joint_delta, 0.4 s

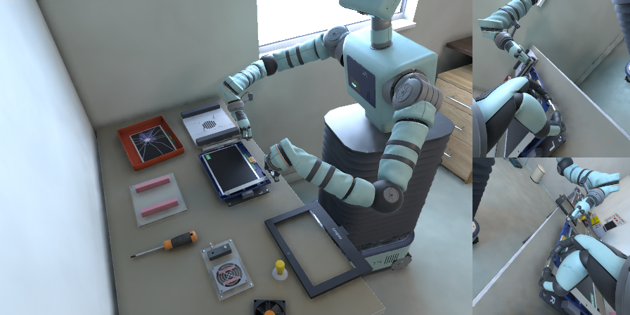R joints 68 43 -48 86 120 -82 -28, 541 -69 39, 4 5 -100, -11 99 5, 5, tips 15 25 91, 17 49 92, 5 38 53. L joints 46 47 -22 103 111 -94 -12, 507 160 37, 5 -3 -100, -14 99 -4, 13, tips 15 -21 91, 14 -56 92, 5 -38 52. Torso joints 175. Base. Camera 747 937 797, -12 -76 -64, -97 23 -8

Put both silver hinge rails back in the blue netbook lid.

R500490500487498499485495t502511494i501489493m500500501 L500500500501500500500487t501490496i502510496m500500500 B500500500
